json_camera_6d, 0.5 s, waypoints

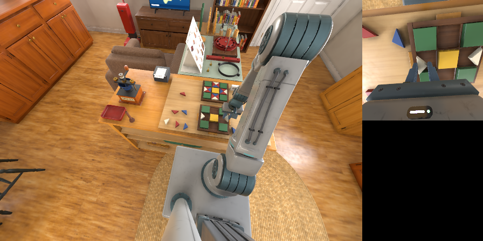R 303 -23 803, -1 49 87, -98 -16 8, 26. Base. Camera 757, 0 -48 -88
{"arm": {"position": [0.303, -0.023, 0.803], "rotation": [-0.176, 0.857, -0.484, -0.984, -0.156, 0.081], "gripper": 0.026}, "base": [0.000, 0.000, 0.000]}

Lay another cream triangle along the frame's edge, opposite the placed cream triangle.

{"arm": {"position": [0.304, -0.018, 0.811], "rotation": [-0.177, 0.862, -0.476, -0.984, -0.153, 0.089], "gripper": 0.020}, "base": [0.000, 0.000, 0.000]}
